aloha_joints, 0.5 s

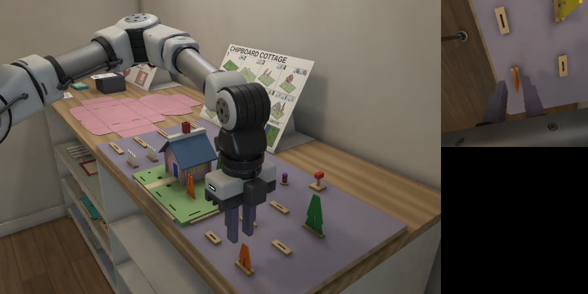R joints -20 103 95 117 80 80 -6, 581 -270 92, 0 0 -100, 100 1 0, 22. Torso joints 634. Base. Camera 270 -667 481, 51 75 -42, 82 -57 -1
[-0.347, 1.797, 1.655, 2.044, 1.405, 1.397, -0.113, 0.20, 0.634, 0.000, 0.000, 0.000]

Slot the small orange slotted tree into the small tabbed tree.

[-0.344, 1.780, 1.682, 2.047, 1.433, 1.377, -0.118, 0.20, 0.634, 0.000, 0.000, 0.000]
